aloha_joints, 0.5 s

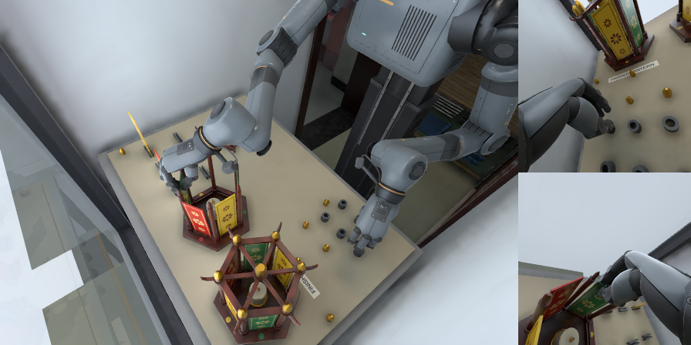R joints 55 9 -46 59 2 -80 80, 735 -48 195, 13 -4 -99, 86 -49 13, 0, tips 16 40 123, 24 54 125, 6 54 124, -14 43 57. L joints -21 17 -18 126 -15 -74 45, 422 274 86, -1 -1 -100, -90 -43 1, 13, tips 16 -32 123, 25 -62 124, 6 -62 125, -13 -40 66. Torso joints 749. Base. Camera 827 353 748, -39 -47 -79, -80 60 4
[-0.375, 0.293, -0.312, 2.194, -0.269, -1.284, 0.789, 0.14, 0.016, -0.032, 0.123, 0.025, -0.062, 0.124, 0.006, -0.062, 0.125, -0.013, -0.040, 0.066, 0.953, 0.159, -0.799, 1.034, 0.035, -1.403, 1.393, 0.00, 0.016, 0.040, 0.123, 0.024, 0.054, 0.125, 0.006, 0.054, 0.124, -0.014, 0.043, 0.057, 0.749, 0.000, 0.000, 0.000]

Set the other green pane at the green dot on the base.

[-0.374, 0.293, -0.311, 2.193, -0.267, -1.283, 0.789, 0.14, 0.017, -0.032, 0.123, 0.025, -0.061, 0.124, 0.006, -0.062, 0.124, -0.013, -0.040, 0.067, 0.969, 0.128, -0.801, 0.981, 0.018, -1.429, 1.449, 0.00, 0.020, 0.064, 0.112, 0.023, 0.039, 0.118, 0.006, 0.045, 0.120, -0.013, 0.043, 0.057, 0.749, 0.000, 0.000, 0.000]
